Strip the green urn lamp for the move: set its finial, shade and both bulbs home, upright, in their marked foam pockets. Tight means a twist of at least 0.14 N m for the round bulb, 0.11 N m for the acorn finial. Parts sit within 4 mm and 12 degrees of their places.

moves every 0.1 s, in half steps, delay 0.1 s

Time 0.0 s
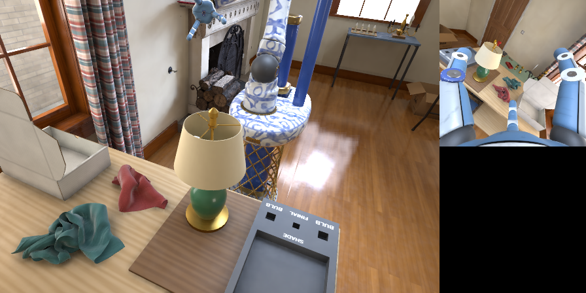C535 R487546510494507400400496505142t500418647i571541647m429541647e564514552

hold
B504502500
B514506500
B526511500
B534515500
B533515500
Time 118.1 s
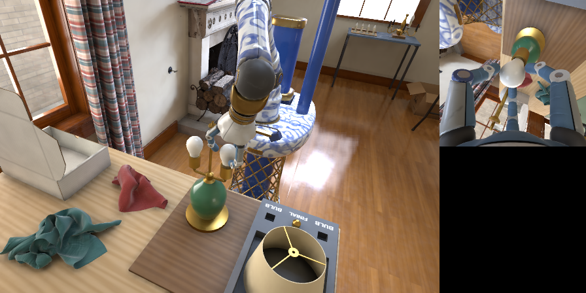C535 R515604390491593535431520430050t500467646i528516646m471516646e525524447

Ri501500500
Rt500501500i499499500m502499500
Rt500504500i497498500m504498500
Rm504498500
Rt500503500i497498500m504498500
R502500500500490500500t500499500i499500500m501499500
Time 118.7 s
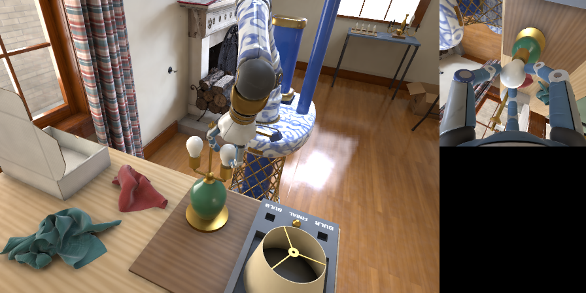C535 R516604390491593535432520430045t500470646i526515646m474515647e525524447

R504500501500450500500t500503499i495497498m505497498
R507500503498408500500t500507498i491495497m510495496
R507498505498390500500t500508498i490494497m511494496
R505496505498384500500i492494497
R503498506500384502500e516460570
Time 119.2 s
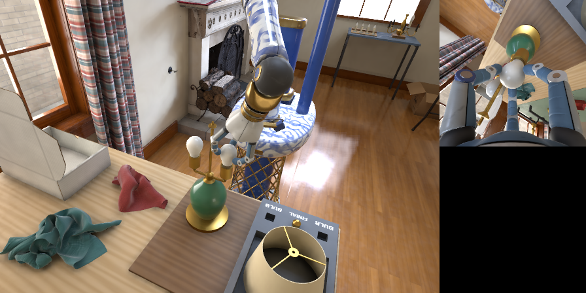C535 R516604391471594520490518402042t500471646i524515646m475514646e530516456

R501498508500384502500
R501498508500384500500
R501498508500392500500
R499498504500432500500
hold
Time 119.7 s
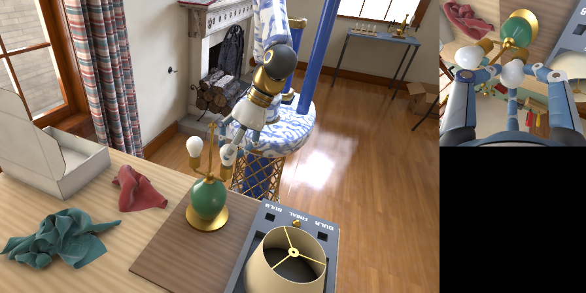C535 R516604391467593484578518440041t500471646i524514646m475514646e536508474

hold
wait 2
Rt500506498i494496498m507496497
Rt500502499i498499499m502499499
Rt500499500i501500500m499500500
R502500500500510500500t500499500i501501500m499501500
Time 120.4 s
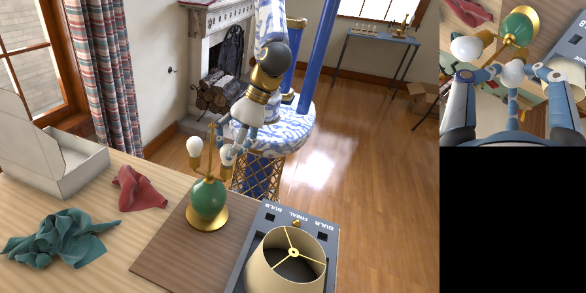C535 R516603391467593483580517443044t500469646i526515646m474514646e536508474

R502500498500550500500t500498500i501501500m498501500
R501500494500592500500t500498500i501501500
R498500490500612500500e468536422
R497500492500616500500i501501500m498501500e470542420
R497500494502616500500i502501500
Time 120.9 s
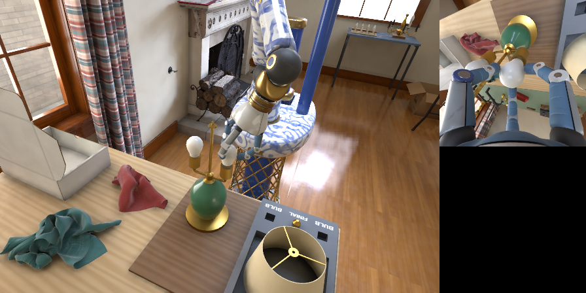C535 R516603391466593511517517403048t500467646i527516646m472515646e530514459

R497500494502616500500
R495500495500616500500
R493500497500608500500m500501500
R496500499500568500500
hold
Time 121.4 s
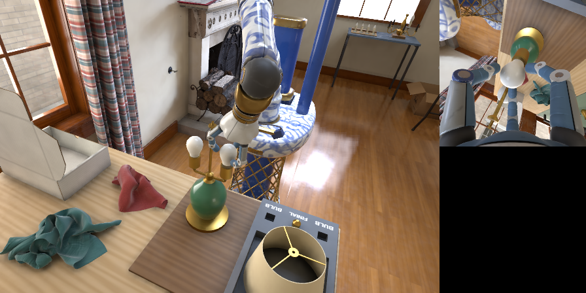C535 R516603390491593535432520429050t500467646i528517646m471517647e526523447

hold
hold
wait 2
R498500502t500504500i497498500m504498500
hold
R498500500t500504500m504497500
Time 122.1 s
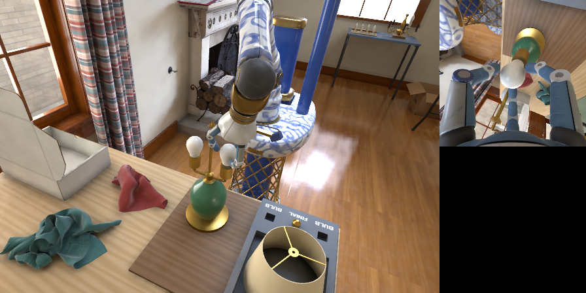C535 R516603390491593535432519430047t500469646i527516646m473516647e526523447

R498500500500490500500t500501500i497498500m503498500
R500500502500450500500t500503499i497498499m504498499
R505498503500408500500t500507498i493496498m508496497e511474530
R507498505500390502500t500510497i490494496m510495496
R505498505498384500500
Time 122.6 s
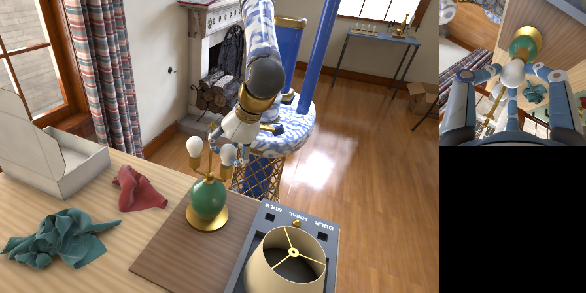C535 R516604391476593527470519407042t500471646i525515646m476514646e528519453

R503498508498384500500t500508497i491493496
R501498508500384500500
R501498508500384500500e520464582
R499498508500392500500
R499498506500432500500
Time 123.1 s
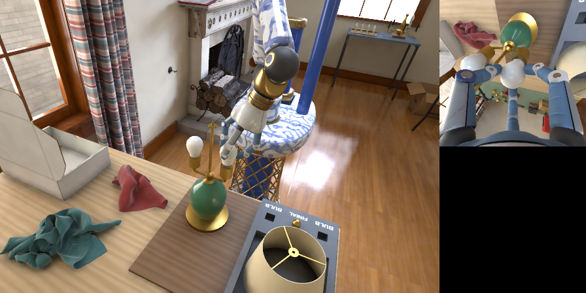C535 R516603391465593489568517429041t500471646i525515646m476514646e534508473

R500498502500474500500i492492497
hold
hold
hold
hold
hold
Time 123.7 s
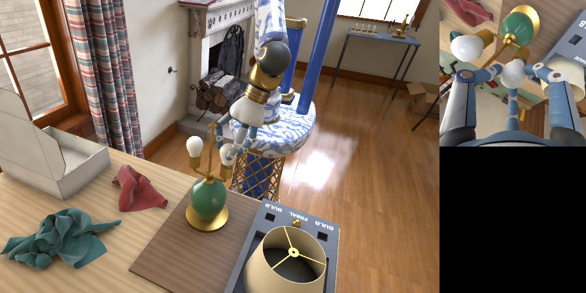C535 R516603391468593482581517444041t500471646i525515646m476514646e535507475

Ri493491497
hold
R500498502
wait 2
Rt500504499i496496498m505497498
Rt500501500i499500500m501500500
R500498502500502500500t500499500i501500500m499501500
R500498500500510500500t500498500i502500500m499501500
R500498498500550500500t500498500i502501500m498501500
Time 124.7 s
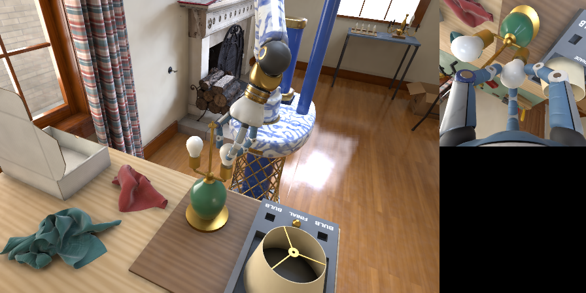C535 R516603391468593483579517441045t500469646i526516646m474516647e535508474

R499498494500592500500
R500500490502612500500
R499500492502614500500
R497500494502616500500
R495500495500618502500t500499500m499500500e476544433
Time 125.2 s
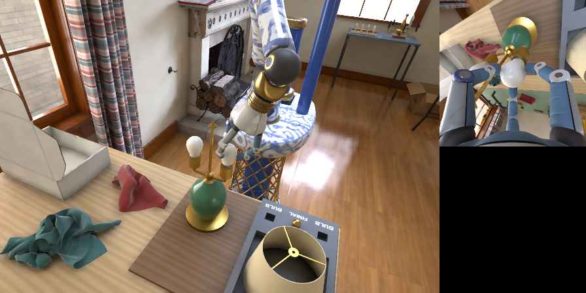C535 R516603391468594514508518402048t500468646i528517646m473516647e530516456

R495502495502616502500
R493502497502608500500i501500500
R496500499500568500500m499501500
hold
R502500502500502500500
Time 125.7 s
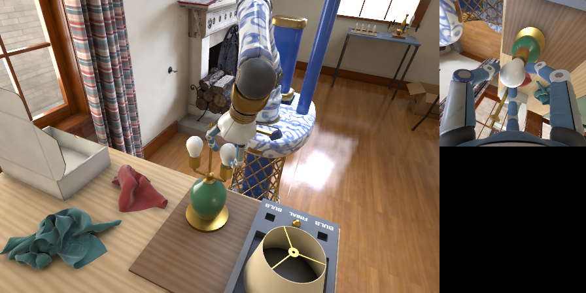C535 R515603390491593535432520430050t500467646i528517646m472517647e525523447

R500500500500500500500t500499500
Rt500502500i498499500m503498500
Rt500505500i497498500m505497500
R502500500i497498500
R502500500500498500500t500501500i497498500m503498500
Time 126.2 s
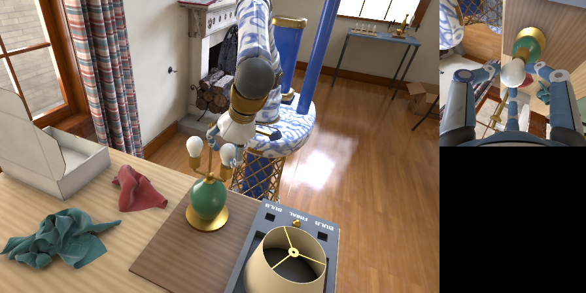C535 R515603390491593535432520430045t500470647i527516646m475515647e525524447

R502500500500490500500t500502499m503498498
R504500501498450500500t500506498i494496498m507496497
R507500503498408500500t500509497i490494496m511494495
R507498505498388500500t500509497i491494496e515464548
R505498505500384500500m511494496
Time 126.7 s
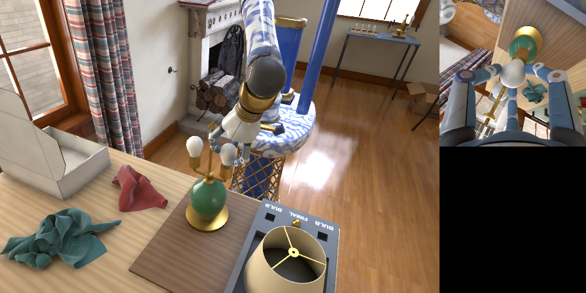C535 R516603391476593526470518406042t500471646i525515646m475514646e528518453

R503498506500384500500
R503498508498386500500
R501498508498386500500
R499498508500392500500
R499500504500430502500
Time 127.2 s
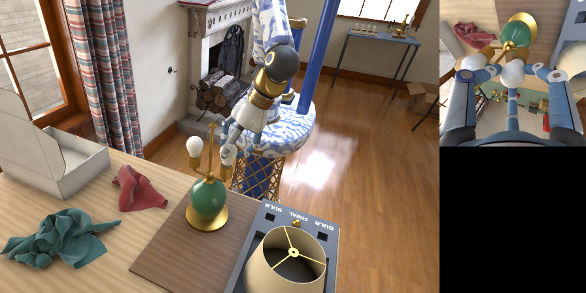C535 R516603391465593489568517428041t500471646i525515646m476514646e535508473

R500500502
hold
hold
Rt500504499i496497499m506497498
Rt500501500i499500500m500499500
R500500500500502498500t500499500i501501500m499500500
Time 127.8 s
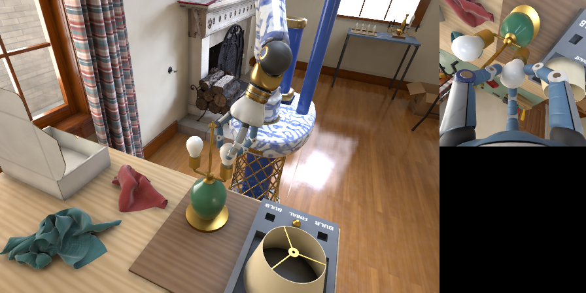C535 R516603391467593482581518444043t500470646i525515646m475514646e536507475

R500500500500510498500t500498500i501501500m499501500
R499500496500548500500i502501500m499501500e478514467
R501500494502592500500t500499500
R498500490502612500500i501500500m499500500
R499500492500616500500m498501500
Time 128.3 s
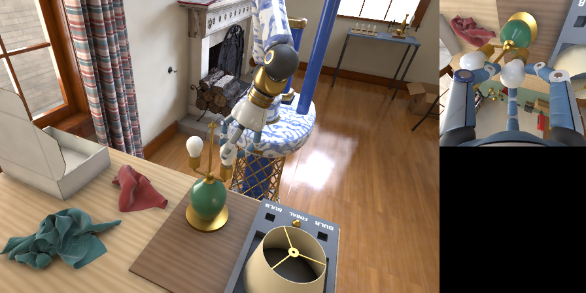C535 R516603391465594507528518406047t500468646i527516646m473515647e531512464

R497500494500618500500
R495500495502616500500t500499500i501500500
R495500495502616500500e476542445
R495500497502608502500
R494500501500568502500i501501500
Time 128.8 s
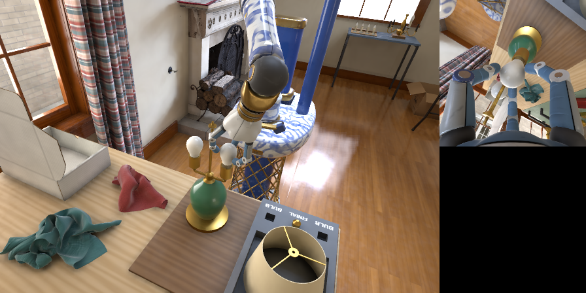C535 R516603390487593534439520423049t500467646i528516646m471516647e526523448

R498500500500524500500
hold
hold
hold
hold
Rt500504500i497498500m505498500
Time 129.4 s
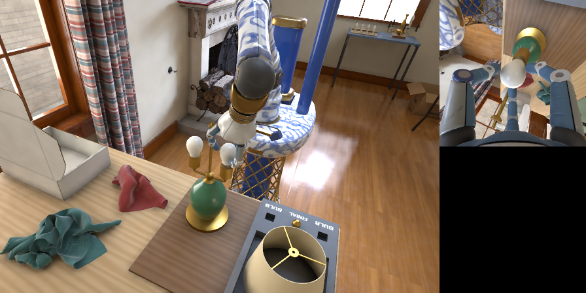C535 R516603390491593535431520430050t500467646i529517646m471516647e525524447

R500500500500498500500
Rt500504501m505498500
R500500500500490500500t500499500i497498500m501500499
R502500502498452500500t500502499m504497498
R507500503498408500500t500506498i494496498m508495497
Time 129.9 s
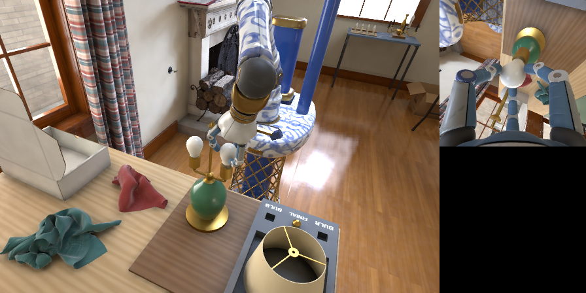C535 R515603390486593533443519420044t500469647i525515646m475514646e526522448

R507498505498388500500t500510497i491494497m512493496
R505498505500386500500i491493496e514460558
R503498508500384500500m511494496
R501498508498384500500
R501498508498384500500i492494497
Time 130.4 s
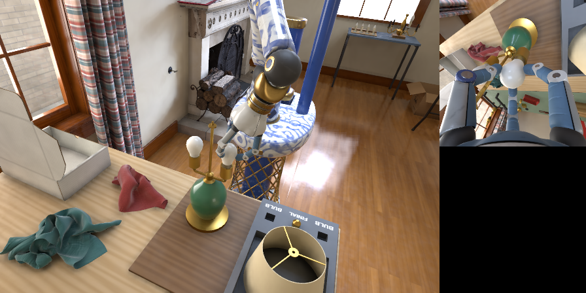C535 R516603391464593501543517411041t500471646i525515646m476514646e532511465

R499498508500392500500
R499498504500432502500
R500500502500476500500
hold
hold
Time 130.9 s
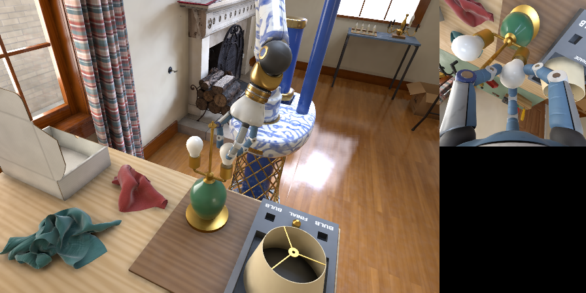C535 R516603391468593482581517444041t500471646i525515646m476514646e536507475

Rt500507498i494495498m508495497
Rt500502499i498498499m503498499
R500500500500502500500t500499500i501500500m499500500
R500500500500510500500t500499500i501501500m499501500
R500498498500550500500t500499500i502501500m498501500e480514469
R499498494500592500500t500498500i502502500m498501500
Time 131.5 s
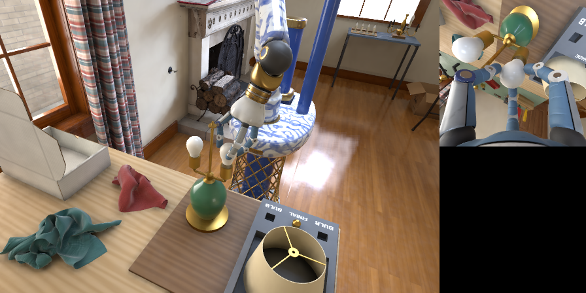C535 R516603392466593487571517432045t500469647i526516646m474516647e534508472

R498500490502612500500i501501500
R499500492502616500500m498501500
R497500494500616500500i501500500
R495500495500616502500
R495502495502616500500e476542443
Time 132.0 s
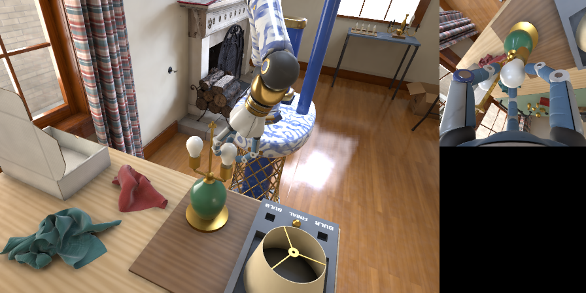C535 R516603391474594525475518405050t500467647i528517646m471516647e529519452

R495502497502608500500
R494500499502568500500
R498498500500524500500
hold
hold
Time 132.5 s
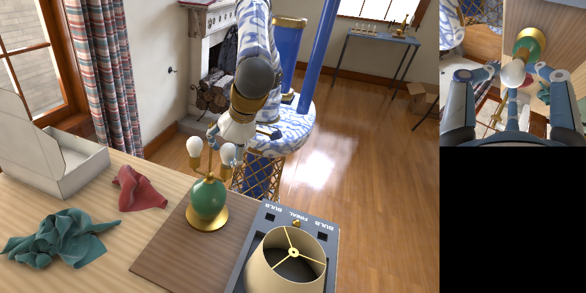C535 R516603390491593535431520430050t500467647i528517646m471517647e525523447

hold
hold
Rt500505500i497498501m505497500
hold
R500500500500498500500t500505500i496498500
R500500500500492500500t500502499i498498499m502499499
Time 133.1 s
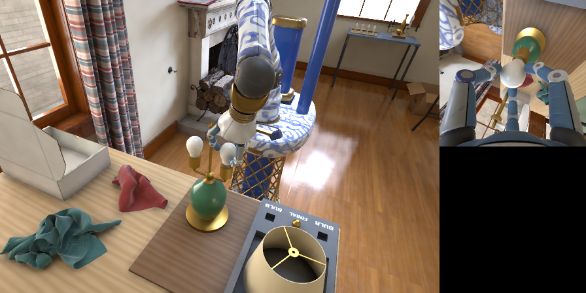C535 R515603390491593535432520429044t500470647i526515647m474515647e525523447

R502498502500460500500t500505498i494496497m506496497
R505496503498424500500t500509497i490494496m511494496
R505494503498406500500t500509497i490494496
R505494505498404502500m510495496e512468547
R505496505498404502500m510494496
